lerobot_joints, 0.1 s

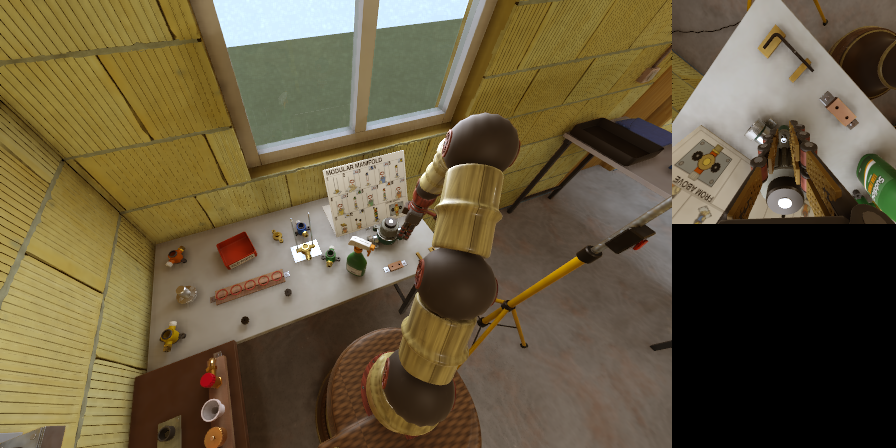R joints 38 33 15 99 9 32 -90, 508 -342 88, 7 5 -100, -69 72 -1, 18. Torso joints 258. Base. Camera 47 158 943, 57 -23 -79, -38 -93 0
{"j1.pos": 38.0, "j2.pos": 33.3, "j3.pos": 15.4, "j4.pos": 98.6, "j5.pos": 9.4, "j6.pos": 31.6, "j7.pos": -89.8, "grip.pos": 13, "t1.pos": 258.3, "forward.pos": 0.0, "left.pos": 0.0, "turn_left.pos": 0.0}

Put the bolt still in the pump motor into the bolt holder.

{"j1.pos": 37.9, "j2.pos": 33.3, "j3.pos": 15.3, "j4.pos": 98.6, "j5.pos": 9.3, "j6.pos": 31.7, "j7.pos": -89.6, "grip.pos": 0, "t1.pos": 258.3, "forward.pos": 0.0, "left.pos": 0.0, "turn_left.pos": 0.0}
